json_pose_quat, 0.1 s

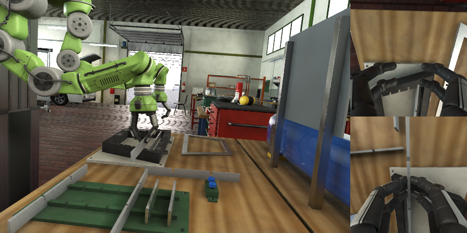R 479 -129 96, 10 -1 -99, -99 0 -10, 0, tips 18 -7 146, 18 9 146, -18 9 146, -18 -8 146. L 450 384 101, 0 1 -100, 100 0 0, 46, tips 18 31 131, 18 -31 131, -18 -31 131, -18 31 131. Base. Camera 633 -995 288, -6 99 -12, 99 7 8
{"right": {"position": [0.479, -0.129, 0.096], "rotation": [0.033, -0.707, 0.705, -0.041], "gripper": 0.000, "thumb": [0.018, -0.007, 0.146], "index": [0.018, 0.009, 0.146], "middle": [-0.018, 0.009, 0.146], "ring": [-0.018, -0.008, 0.146]}, "left": {"position": [0.450, 0.384, 0.101], "rotation": [0.002, -0.706, -0.708, -0.002], "gripper": 0.046, "thumb": [0.018, 0.031, 0.131], "index": [0.018, -0.031, 0.131], "middle": [-0.018, -0.031, 0.131], "ring": [-0.018, 0.031, 0.131]}, "base": [0.000, 0.000, 0.000]}

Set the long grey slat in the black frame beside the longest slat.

{"right": {"position": [0.478, -0.075, 0.096], "rotation": [0.040, -0.710, 0.701, -0.047], "thumb": [0.018, 0.006, 0.139], "index": [0.018, -0.011, 0.136], "middle": [-0.018, -0.011, 0.136], "ring": [-0.018, 0.011, 0.136]}}
